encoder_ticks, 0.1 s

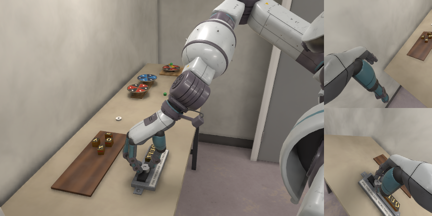R joints 153 11 -111 122 61 -47 82, 544 241 45, 4 5 -100, 67 74 6, 17, tips 17 38 153, 34 75 154, 9 76 154. L joints 40 77 43 105 82 -102 6, 541 648 266, 0 0 -100, -100 0 0, 119, tips 21 14 152, 30 -130 154, 6 -130 154. Torso joints 283. Camera 152 637 519, 56 -68 -46, -77 -63 -1
3793,2168,782,3437,2739,1511,2980,17,17,38,153,34,75,154,9,76,154,2506,2922,2537,3246,2979,888,2121,119,21,14,152,30,-130,154,6,-130,154,283

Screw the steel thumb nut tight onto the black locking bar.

3738,2137,843,3444,2717,1293,3154,2,26,52,149,32,67,152,8,71,152,2506,2924,2535,3245,2979,890,2121,119,21,14,152,30,-130,154,6,-130,154,283
